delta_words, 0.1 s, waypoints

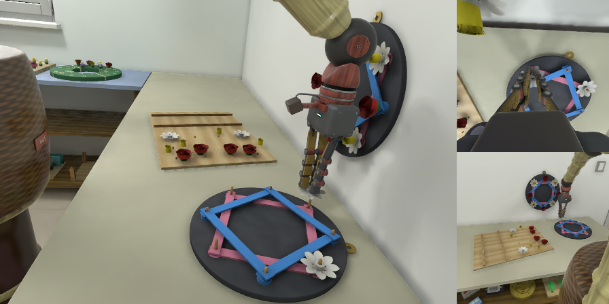R 210 296 516, -1 100 0, 21 0 -98, 13. Base. Camera 1161, 4 42 90, 100 -10 0

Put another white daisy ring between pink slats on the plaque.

R right 4 down 4 near 4 tipaway 0 close 2 B500500500
